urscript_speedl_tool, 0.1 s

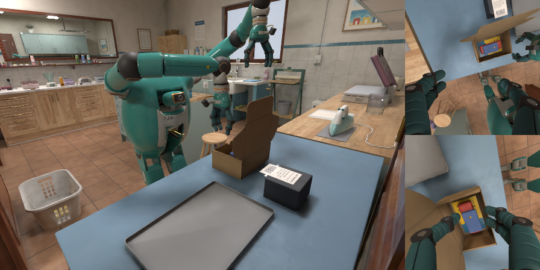R 75 272 761, 5 100 1, -51 2 86, 43, tips 0 -31 145, 12 29 146, -12 30 146. L 240 36 935, 1 100 -8, -89 -3 -45, 99, tips 0 59 146, 12 -57 147, -12 -57 147. Base. Camera 447, -1 36 93, 100 2 0

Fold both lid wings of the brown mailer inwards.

speedl(in_tool([0.024, -0.061, -0.091, 0.05, -0.13, -0.16]), a=5) # right
rq_move(186) # right
set_thumb([0.000, 0.000, 0.000]) # right
set_index([0.000, 0.000, 0.000]) # right
set_middle([0.000, 0.000, 0.000]) # right
speedl(in_tool([0.044, -0.055, 0.087, -0.08, 0.12, 0.69]), a=5) # left
rq_move(82) # left
set_thumb([0.000, -0.017, 0.001]) # left
set_index([0.000, 0.033, 0.000]) # left
set_middle([0.000, 0.033, 0.000]) # left
set_base([0.000, 0.000, 0.00])
